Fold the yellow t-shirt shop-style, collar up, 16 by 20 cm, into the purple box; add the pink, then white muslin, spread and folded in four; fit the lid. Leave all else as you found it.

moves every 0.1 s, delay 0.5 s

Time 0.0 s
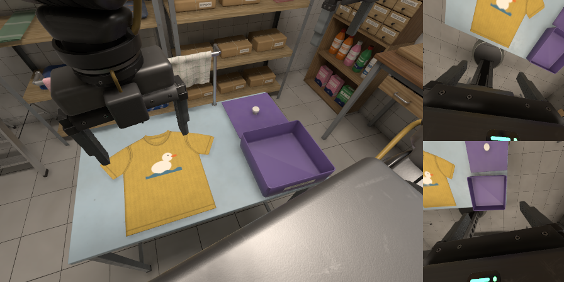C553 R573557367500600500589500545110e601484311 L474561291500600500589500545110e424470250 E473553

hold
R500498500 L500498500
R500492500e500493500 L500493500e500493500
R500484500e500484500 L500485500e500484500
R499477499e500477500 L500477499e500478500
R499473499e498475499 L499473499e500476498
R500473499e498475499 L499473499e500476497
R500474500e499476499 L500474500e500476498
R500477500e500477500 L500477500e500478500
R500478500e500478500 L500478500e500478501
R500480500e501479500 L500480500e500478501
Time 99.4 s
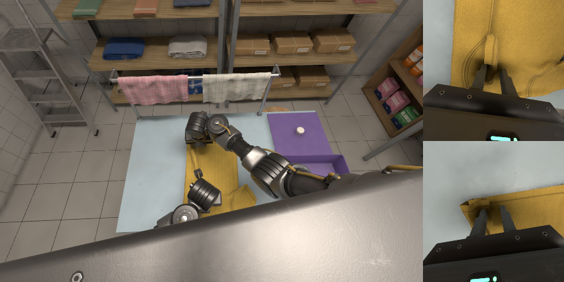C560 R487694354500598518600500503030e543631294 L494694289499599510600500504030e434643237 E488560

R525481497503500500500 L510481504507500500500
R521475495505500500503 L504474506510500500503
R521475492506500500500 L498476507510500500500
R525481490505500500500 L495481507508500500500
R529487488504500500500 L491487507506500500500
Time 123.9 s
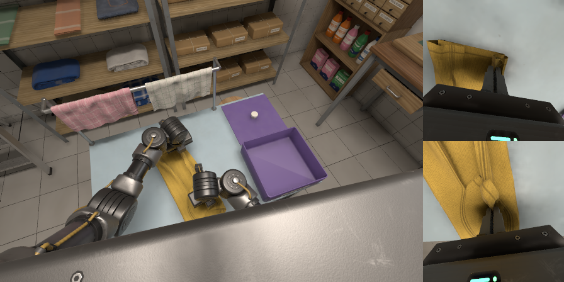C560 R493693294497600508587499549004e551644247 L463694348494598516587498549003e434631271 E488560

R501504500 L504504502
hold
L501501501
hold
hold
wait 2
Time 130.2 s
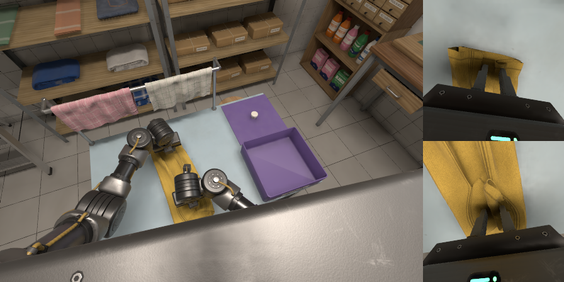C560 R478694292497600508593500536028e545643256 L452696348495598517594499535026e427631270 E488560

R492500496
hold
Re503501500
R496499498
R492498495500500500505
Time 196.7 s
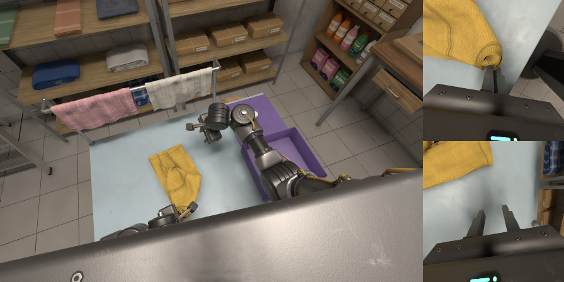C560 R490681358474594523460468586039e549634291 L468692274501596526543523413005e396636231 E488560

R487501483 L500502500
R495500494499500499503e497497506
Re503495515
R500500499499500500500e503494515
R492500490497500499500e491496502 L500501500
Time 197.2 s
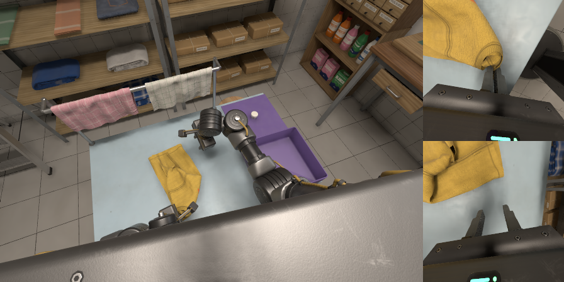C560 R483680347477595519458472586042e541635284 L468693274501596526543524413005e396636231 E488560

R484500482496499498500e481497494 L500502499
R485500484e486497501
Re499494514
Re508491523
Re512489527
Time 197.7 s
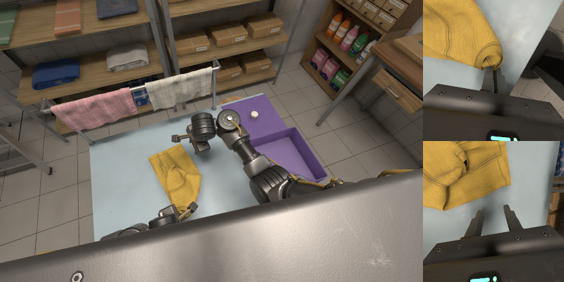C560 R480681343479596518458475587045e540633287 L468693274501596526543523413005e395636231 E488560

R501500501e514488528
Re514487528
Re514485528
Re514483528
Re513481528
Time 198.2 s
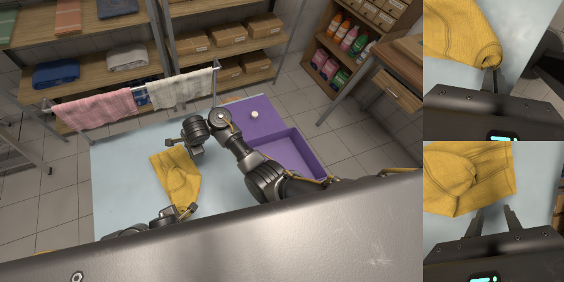C560 R476681339480597515456478587045e540630294 L468694274501596526543523413005e396636232 E488560

Re512480528
Re510479527
Re508476527
Re506475525
Re504474524
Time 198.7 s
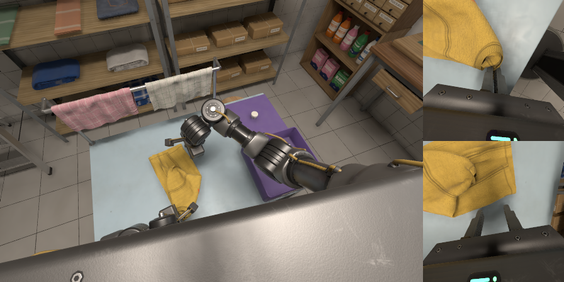C560 R476681339481597515456478587045e547622308 L468694274501596526543523413005e396636232 E488560

R500500500e502472524
Re499470523
Re497470521
R496500495498500500500e491475516 L500501500
R487500487496500499500e479483508 L500502500
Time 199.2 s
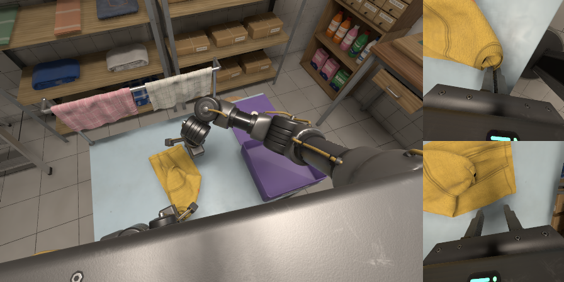C560 R476681339480597515456478587045e551611321 L468694274501596526543523413005e396636232 E488560

R478502480495499498500e469492499 L500503500
R474505479494499497500 L500503500
R474510479493499497500 L500503500
R475513481493499497500 L500503500
R479513484494499498500 L500504500
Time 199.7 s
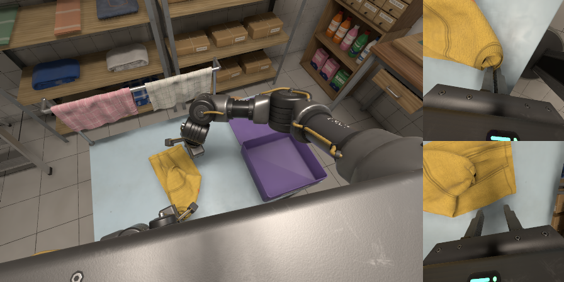C560 R475681338480597513457479588045e547598330 L468694274501596526543523413005e396636232 E488560

R484510489495499498500
R490506494497499499500
hold
R499501499
hold
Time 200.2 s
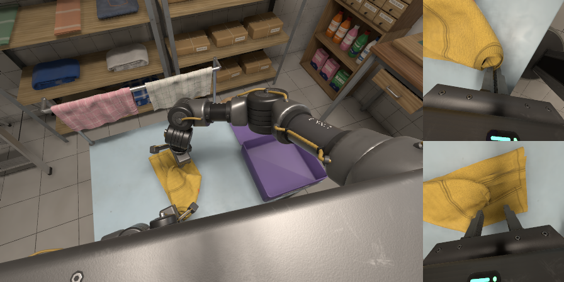C560 R462685328485599502454491589045e530599324 L468695274501596526543524413005e396635233 E488560

hold
hold
R500502499499500499500
R501504497499500498500
R501506494499500497500
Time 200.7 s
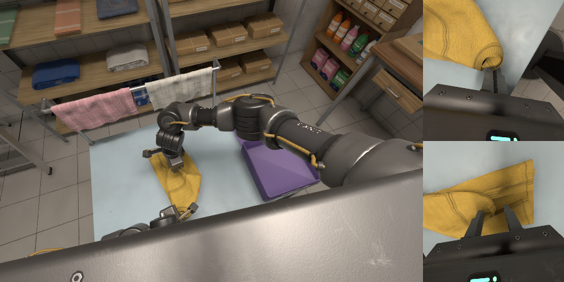C560 R459687325486599498453495588045e526599322 L468695274501596527543524413005e395635233 E488560

R501508494499500497500
R501510495499500497500
R501510496500500497500
R501511498501500497500
R500511500
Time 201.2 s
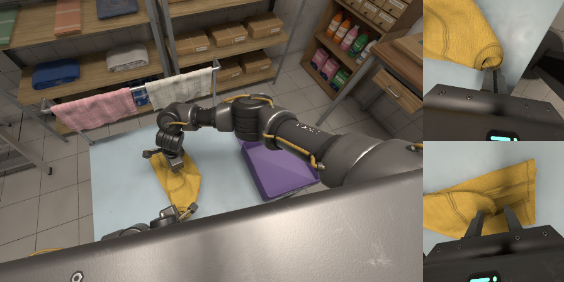C560 R459688325488599498453497588045e524599321 L468695274501596527543524413005e395635233 E488560

R500509500500500499500
R500506500
R500503500
hold
hold
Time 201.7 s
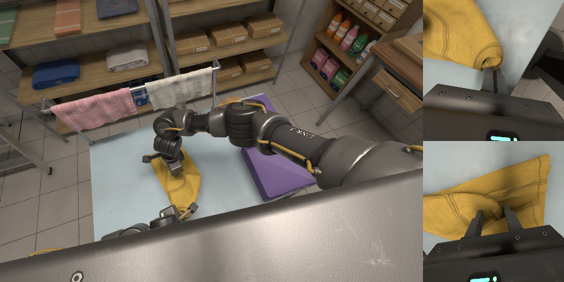C560 R459694323493600497453499588045e519601317 L468695274501596527543524413005e395635233 E488560

hold
R500500500500500500486
hold
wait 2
R500501501500500500490
R500501501500500500490
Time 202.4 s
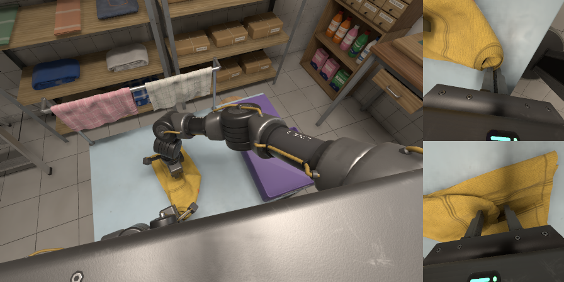C560 R459696323494600497453500588045e518601316 L468695274501596527543524413005e395635233 E488560

R500500500500500500494
R500500500
hold
hold
hold
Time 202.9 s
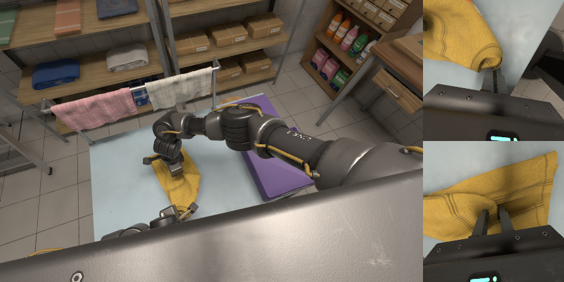C560 R459696323494600497453500588021e518601316 L468695274501596527543524413005e395635233 E488560

R500500500501500500493
R500500500501500500493
R500501500500500500495
hold
hold
hold
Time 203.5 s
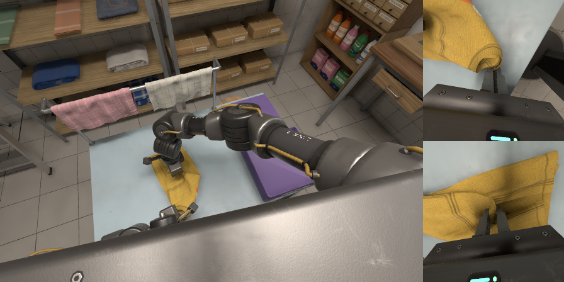C560 R459696323494600497453500588008e518601316 L468695275501596527543524413005e395635233 E488560

hold
hold
hold
hold
hold
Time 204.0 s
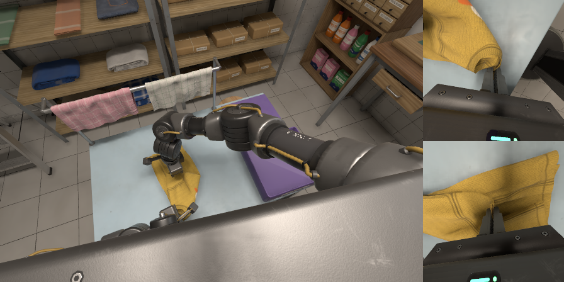C560 R459696323494600497453500588004e518601316 L468695275501596527543524413005e395635233 E488560

hold
R501497500
R502495500501500500500
R503491499
R504489499502500501500
R504487499
R504487498502500501500
R504487498
R504488498502500500500
R503490499
R502494499501500500500
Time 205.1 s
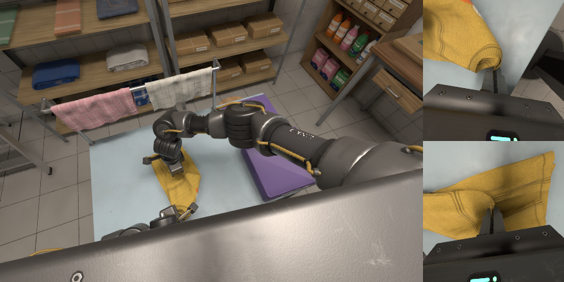C560 R461692322493600500453497588004e523601319 L468695274501596527543524413005e395635233 E488560

R501497500
hold
hold
hold
R502496499500498501500
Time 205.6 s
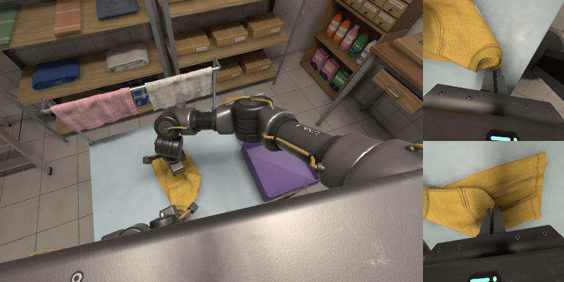C560 R462686321493600502453495588004e526599322 L468695274501596527543524413005e395635233 E488560

R505492499501497501500
R508487499502494501500e508489511
R511484498503493500500e508482515
R513482497503491500500e508479516
R514483496503491500500e509479515
R516485495502489500500e509478515
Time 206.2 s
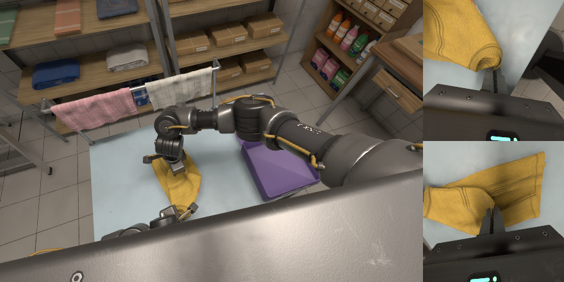C560 R463684321492600502452494588004e528599323 L468695274501596527543524413005e396635233 E488560

R518489494502488499500e509480513
R520493494502488498500e510486510
R521496493502488498500e511491507
R521498493502487498500e509490507
R522499493502487497500e506486508
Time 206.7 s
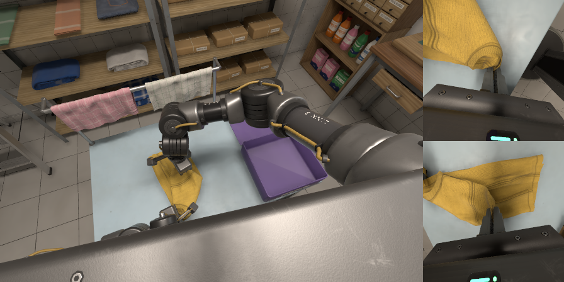C560 R469676319490599507441489580004e532589331 L468695274501596527543524413005e395635233 E488560

R522499493501488497500e504488506
R522499492501488496500
R522499492501488496500
R522499492501487497500
R522499493501487497500
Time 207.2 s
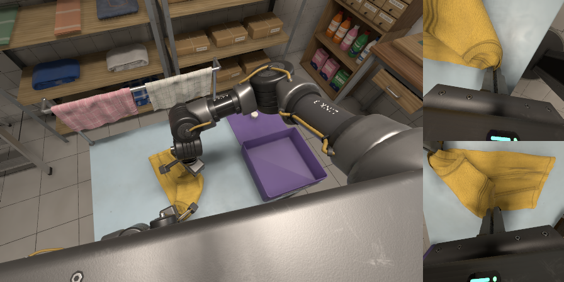C560 R479674316491599508424488564004e537583335 L468695274501596527543524413005e395636233 E488560

R522499493501487497500
R522500494501488497500
R522502494500488497500
R521505495500488498500
R520508495500488498500
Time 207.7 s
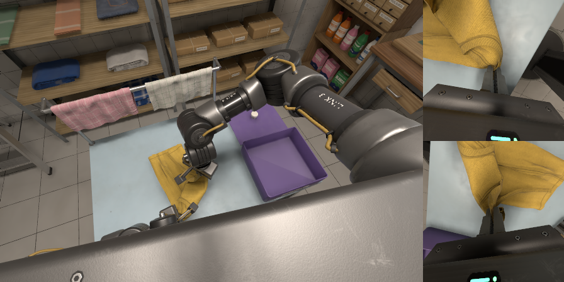C560 R490673312495599509412491546004e541580337 L468695274501596527543524413005e395635233 E488560

R519511496500488498500
R518513497499489499500
R517516497499490499500
R516517497499491499500
R515517498499491499500
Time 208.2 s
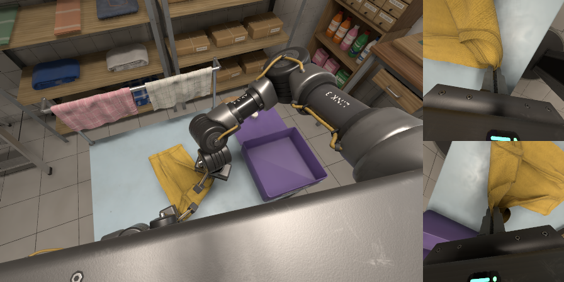C560 R501674309497600509404495526004e547581338 L468695274501596527543524413005e395635233 E488560

R514517498499492499500
R510513499499493500500
R507509499499495500500
R503505500
R501502500
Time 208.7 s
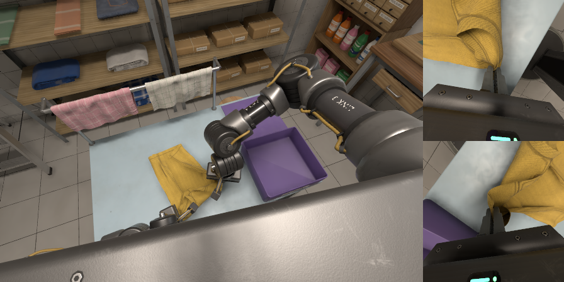C560 R510681307498600508400497509004e555586337 L468695274501596527543524413005e395635233 E488560

hold
hold
hold
hold
hold
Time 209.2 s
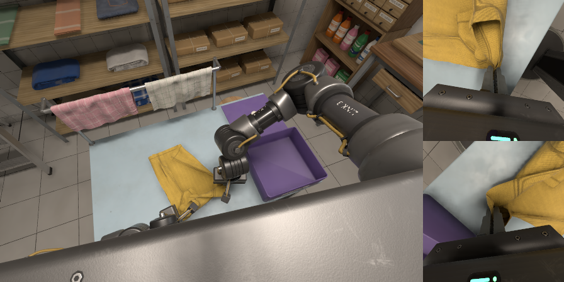C560 R514687307498600506400498500004e559588336 L468695274501596527543524413005e395635233 E488560

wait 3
R501502500 L501502498499500500510
R502504499 L501501496498500500512
R503505499 L502501495
R502504499 L502501495498501501517
R502504499 L502499496
R502505499 L502498496498500501508
R502505499 L502498496
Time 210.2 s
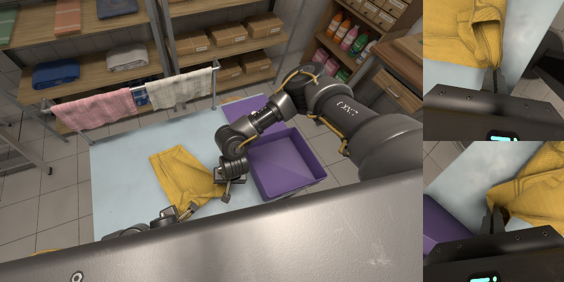C560 R514687306498600506400498500004e559589336 L469695274501597526543523413009e396636231 E488560

R502505499 L503499495498500501500
R503504498 L504499493
R504504497 L505500490498500500503
R504504496499500499500 L505500489
R505504495 L506501488499500499500
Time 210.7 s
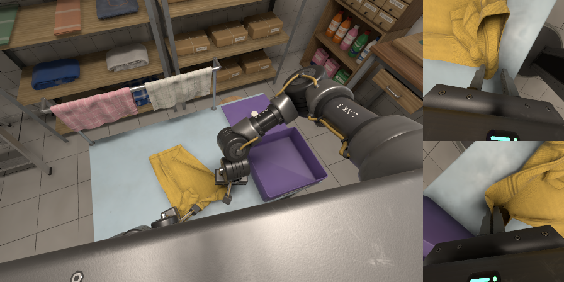C560 R515690306498600506400498500004e560591335 L469695271500597523542521412034e399637228 E488560

R505504495498500499500 L506500489499500499500
R505505496 L506501489499500499503
R505505497 L506501489498500500500
R505504496499500500500 L505499490499500500503
L504492492500500500500e499498510
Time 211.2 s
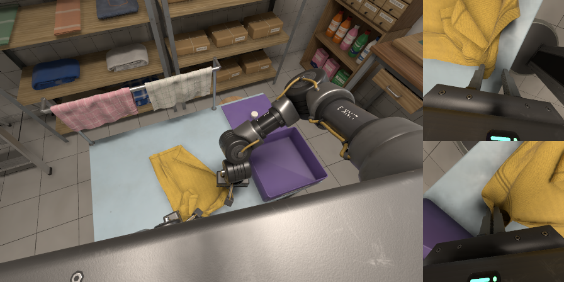C560 R517692305499600505400499500004e561592334 L472695267499598521542519411037e399638228 E488560

R502501499 L502484496502500501504e496496518
L501480498503500501500e497497517
L501479498503500501503e499498514
R500500499 L501479498503500501500
L501481498503500501500
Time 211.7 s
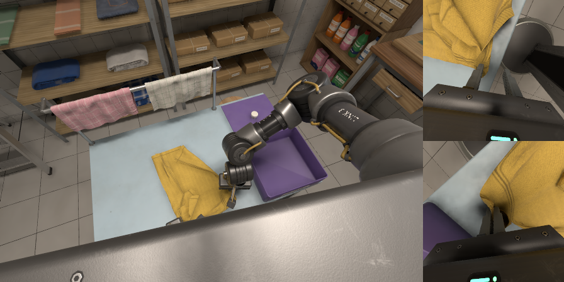C560 R519694303499600503400499500004e563594333 L474694262500598519543518411043e400637230 E488560

L501488498
L501495499
hold
hold
hold
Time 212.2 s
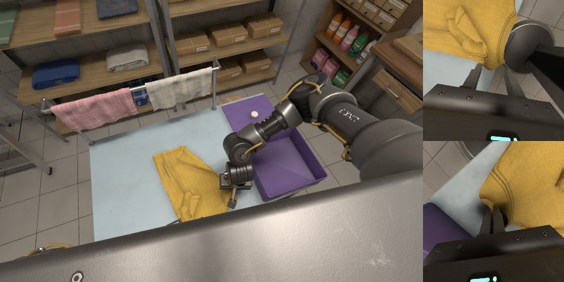C560 R519694303499600503400499500004e564594333 L475683261498597525542523412050e399636238 E488560

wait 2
L497499508500498500500
L494499517500496500500
L490498527500493499500
L488498534500491499497
L487498538500490499500
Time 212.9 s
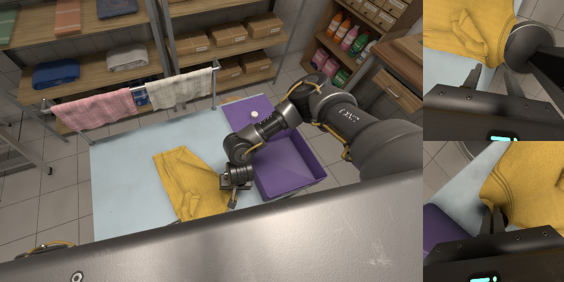C560 R519694302499600503400499500004e564594333 L475682261498597525542524412050e399636238 E488560

L488498539501490498500
L489498540501490498500
L489498540501489498500
L489499541501489499500
L489499540501489499500
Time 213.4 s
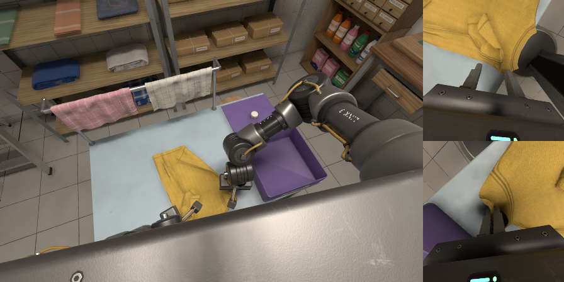C560 R519694302499600503400499500004e564594333 L470681274496597524553522418047e401637233 E488560

L490500541500489498497
L491501540500489498500
L493503540499489498500
L495505540498488498500
L498507540497488498500
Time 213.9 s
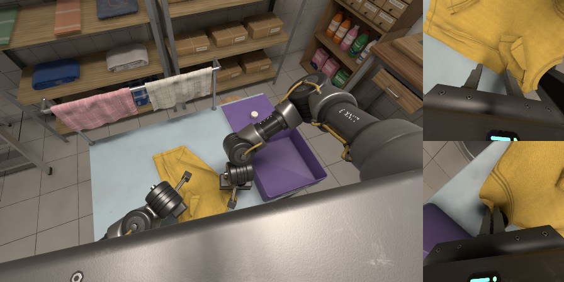C560 R519694302499600503400499500004e564594333 L465681294495597524568521429047e409640233 E488560

L500508539497488498500
L501509539496489498500
L501511538495488497500
L503512538495488497500
L504512535495489497500
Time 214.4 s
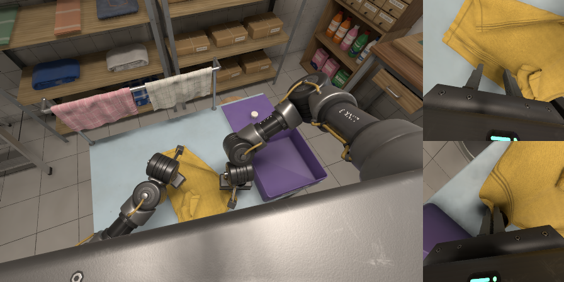C560 R519694302499600503400499500004e564594333 L462683314494598519581515444044e423642240 E488560

L504510528496491498500
L503506518497494498500
L501503508499497499500
hold
hold
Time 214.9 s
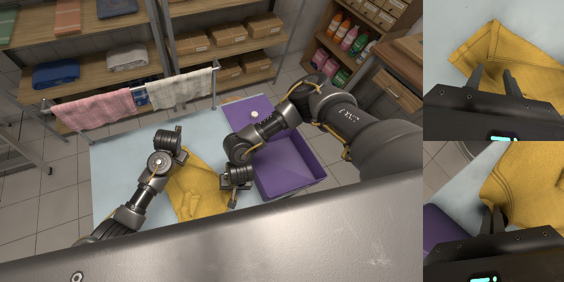C560 R519694302499600503400499500004e564594333 L463689334496600509592507461044e439638256 E488560

hold
hold
hold
L500500501
hold
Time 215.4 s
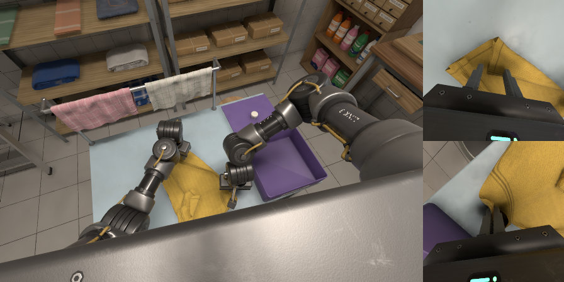C560 R519694303499600503400499500004e564594333 L463691338497600506594505466044e443636261 E488560

hold
Le495501498
hold
L499500499
hold
L501502499
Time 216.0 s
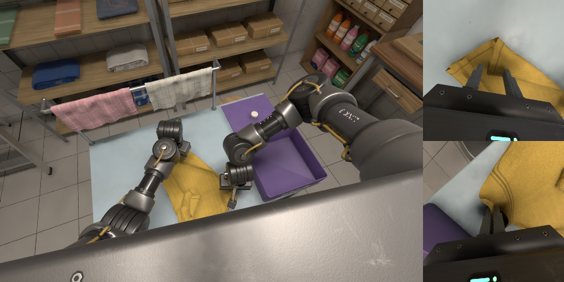C560 R519694302499600503400499500004e564594333 L463691339497600506594505465044e443635261 E488560

L502505499498500499500e499498504
L502507499497500499500
R500500500 L501508500497500499500
L502509500497500499500
L501509500497500499500
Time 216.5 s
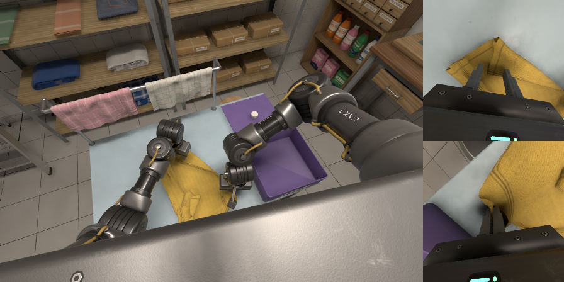C560 R519694302499600503400499500004e564594333 L463691338497600506594505466044e442636261 E488560

L501506499498500499500
L501504499499500499500
hold
hold
hold
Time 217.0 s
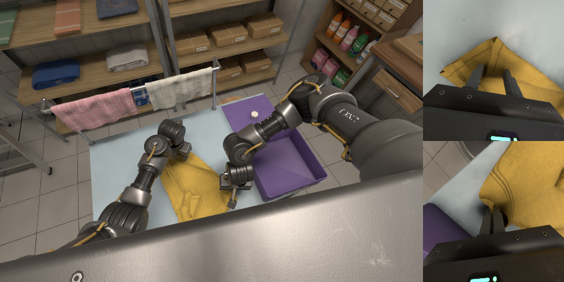C560 R519694302499600503400499500004e564594333 L464696338499600501594501465044e443634264 E488560

L500500500500500500485
hold
hold
R500500500
hold
hold
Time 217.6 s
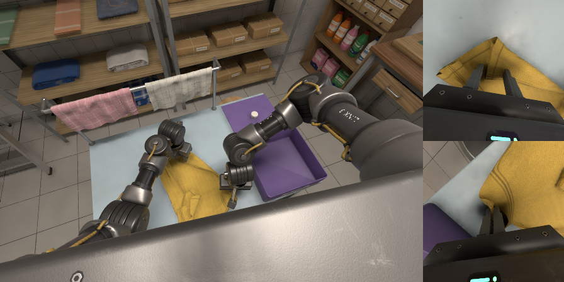C560 R519694302499600503400499500004e564594333 L464697338500600500594500465044e443634264 E488560

L500500500500500500490
L500500500500500500490
L500500500500500500495
hold
hold
hold
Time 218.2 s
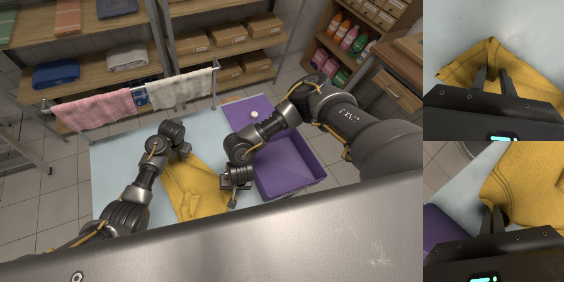C560 R519694302499600503400499500004e564594333 L464696338500600500594500465019e443634264 E488560

L500500500500500500493
L500500500500500500493
L500500500500500500495
hold
hold
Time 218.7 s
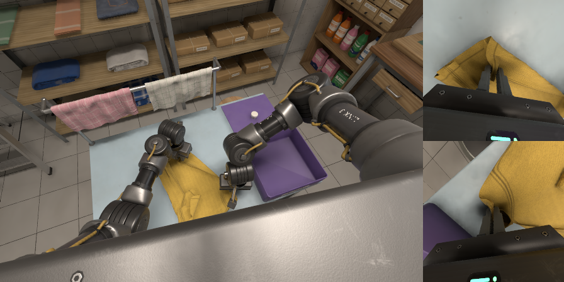C560 R519694302499600503400499500004e564594333 L465696338500600500594500465014e443634264 E488560

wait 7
L499495500501501501500
L499490501503503502500
L499486501504504502500
L499487501503503501500
L499491501502502501500
hold
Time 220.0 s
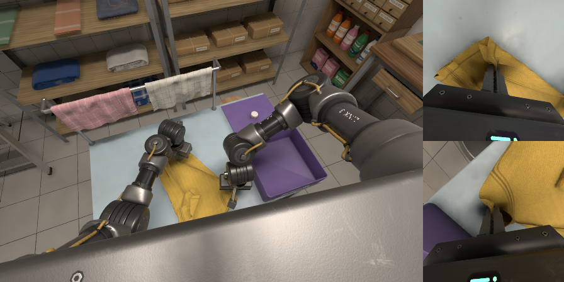C560 R519694302499600503400499500004e564594333 L465696338500600500594500465003e443634264 E488560

hold
hold
hold
hold
R500496499
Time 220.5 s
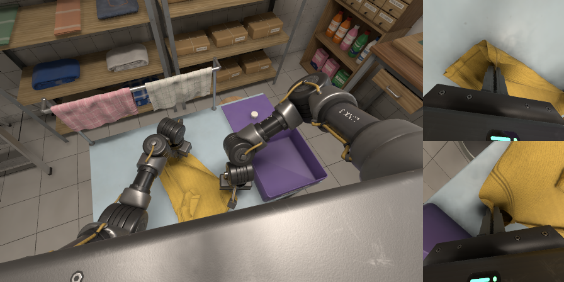C560 R519694303499600503400499500004e564594333 L464691339498600505592504461003e442635262 E488560

R499492499 L501499501500501500500
R497487499501499500500 L501498501500502500500
R495484498502499500500 L501497501501503500500
R493482497 L501497501501503501500
R491483496502500500500 L501497501501504501500
R489484496 L501497502501505501500
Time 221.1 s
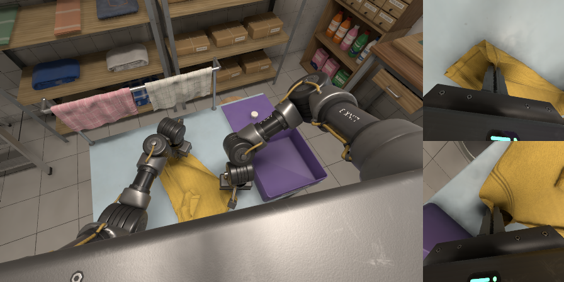C560 R519693302499600503400499500004e564593333 L464691339498600505592504460003e442635263 E488560

R488486494502499501500 L501497502502506501500
R487487494 L501498502502507501500
R486489493501499500500 L501498502502508501500
R484491493501499500500 L501498502501508501500
R484493492501498500500 L500498502501508501500
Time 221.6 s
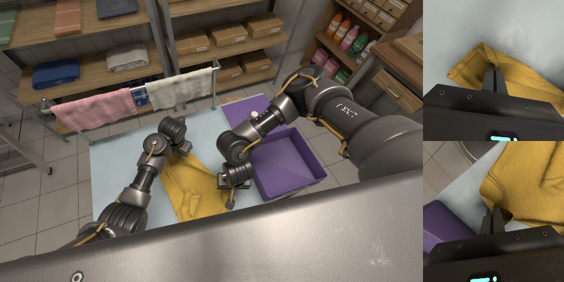C560 R516684301498600506400498499004e557589335 L465689339497600507589506455003e442635263 E488560

R483494492e471492498 L500499503501509502500
R483495492501499500500e468488498 L500500503502509502500
R482496492501499500500e470490497 L499500502501509502500
R482496492501499500500e475495495 L498500502501509501500
R483498492501499500500e479500494 L499500502501509501500
